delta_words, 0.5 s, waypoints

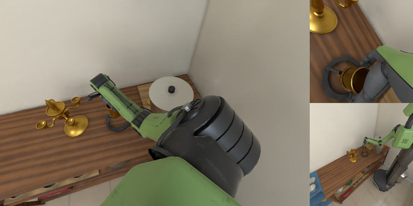R -262 655 416, 31 91 -28, -58 41 70, 86, tips 15 -3 124, 24 98 125, 6 98 125, -10 41 63. Base. Camera 838, 0 83 56, 100 0 0

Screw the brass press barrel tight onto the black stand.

R down 4 tipaway 3 ccw 41 tipright 7 close 19t500508500i500488500m500490500r500499502 B500500500
